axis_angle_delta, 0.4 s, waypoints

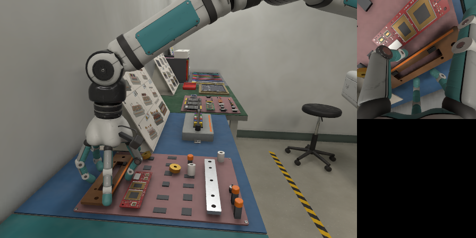R 692 348 18, 5 2 -100, 95 31 5, 69, tips 0 -43 146, 113 -37 129, 25 34 146, -25 35 146, -112 -37 129. Camera 358 720 322, 37 -87 -32, -92 -40 2

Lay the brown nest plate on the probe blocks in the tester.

position: 0.0 0.0 0.0; gripper: 4.4; thumb: 0.0 1.4 0.0; index: 0.0 0.0 0.0; middle: -0.9 -1.1 0.0; ring: 0.7 -1.2 0.0; little: 0.0 0.0 0.0
